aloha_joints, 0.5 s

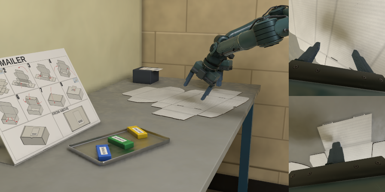R joints 73 43 -99 68 -94 66 -44, 536 -322 42, 1 1 -100, -94 34 0, 0. L joints 70 -2 -96 51 -125 51 137, 615 -62 59, 47 -16 -87, -82 29 -50, 90. Torso joints 405. Base. Camera 374 1491 416, 28 -93 -24, -96 -29 0
[1.217, -0.037, -1.680, 0.885, -2.190, 0.884, 2.395, 0.81, 1.281, 0.756, -1.721, 1.181, -1.633, 1.158, -0.775, 0.00, 0.405, 0.000, 0.000, 0.000]

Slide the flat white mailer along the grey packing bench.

[1.168, -0.077, -1.688, 0.787, -2.196, 0.828, 2.363, 0.81, 1.228, 0.718, -1.722, 1.109, -1.636, 1.109, -0.803, 0.00, 0.405, 0.000, 0.000, 0.000]
